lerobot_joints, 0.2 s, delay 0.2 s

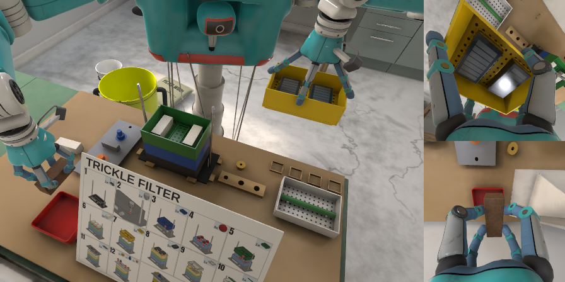R joints 75 58 -70 73 91 -86 5, 557 -347 215, 0 1 -100, 91 41 0, 41, tips 0 -27 123, 27 0 123, 0 27 122, -27 0 123. L joints 86 65 -59 118 -75 99 46, 385 219 355, 1 0 -100, 89 -46 1, 114, tips 0 64 124, 93 0 112, 0 -64 124, -90 0 114. Torso joints 481. Base. Camera 860 -15 702, -65 3 -76, -1 100 5
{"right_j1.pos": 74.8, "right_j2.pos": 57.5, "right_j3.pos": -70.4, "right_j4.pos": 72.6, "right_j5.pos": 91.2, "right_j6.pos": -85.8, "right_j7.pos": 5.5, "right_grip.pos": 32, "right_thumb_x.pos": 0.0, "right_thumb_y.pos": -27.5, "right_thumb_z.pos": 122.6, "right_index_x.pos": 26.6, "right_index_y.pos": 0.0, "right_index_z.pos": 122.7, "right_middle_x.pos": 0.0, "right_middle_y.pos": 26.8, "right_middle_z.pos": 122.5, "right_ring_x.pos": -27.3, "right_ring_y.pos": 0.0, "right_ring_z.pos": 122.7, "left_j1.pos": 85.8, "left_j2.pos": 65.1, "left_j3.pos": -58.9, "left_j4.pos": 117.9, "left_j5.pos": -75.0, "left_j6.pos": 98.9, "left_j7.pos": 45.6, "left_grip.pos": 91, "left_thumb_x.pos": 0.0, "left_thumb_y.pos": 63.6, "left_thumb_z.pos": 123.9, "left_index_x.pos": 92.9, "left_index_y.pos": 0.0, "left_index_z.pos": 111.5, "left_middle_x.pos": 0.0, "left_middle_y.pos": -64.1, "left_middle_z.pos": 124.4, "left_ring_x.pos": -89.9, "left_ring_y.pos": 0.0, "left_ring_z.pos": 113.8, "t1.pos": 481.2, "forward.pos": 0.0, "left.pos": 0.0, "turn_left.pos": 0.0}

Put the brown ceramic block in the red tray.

{"right_j1.pos": 69.3, "right_j2.pos": 50.8, "right_j3.pos": -73.0, "right_j4.pos": 57.4, "right_j5.pos": 89.3, "right_j6.pos": -77.6, "right_j7.pos": -4.7, "right_grip.pos": 21, "right_thumb_x.pos": 0.0, "right_thumb_y.pos": -17.1, "right_thumb_z.pos": 119.1, "right_index_x.pos": 10.4, "right_index_y.pos": 0.0, "right_index_z.pos": 116.4, "right_middle_x.pos": 0.0, "right_middle_y.pos": 11.4, "right_middle_z.pos": 117.1, "right_ring_x.pos": -11.0, "right_ring_y.pos": 0.0, "right_ring_z.pos": 116.5, "left_j1.pos": 85.8, "left_j2.pos": 65.1, "left_j3.pos": -58.9, "left_j4.pos": 118.0, "left_j5.pos": -75.0, "left_j6.pos": 98.9, "left_j7.pos": 45.7, "left_grip.pos": 79, "left_thumb_x.pos": 0.0, "left_thumb_y.pos": 30.5, "left_thumb_z.pos": 123.3, "left_index_x.pos": 87.5, "left_index_y.pos": 0.0, "left_index_z.pos": 115.7, "left_middle_x.pos": 0.0, "left_middle_y.pos": -15.0, "left_middle_z.pos": 119.4, "left_ring_x.pos": -84.6, "left_ring_y.pos": 0.0, "left_ring_z.pos": 117.4, "t1.pos": 482.1, "forward.pos": 0.0, "left.pos": 0.0, "turn_left.pos": 0.0}
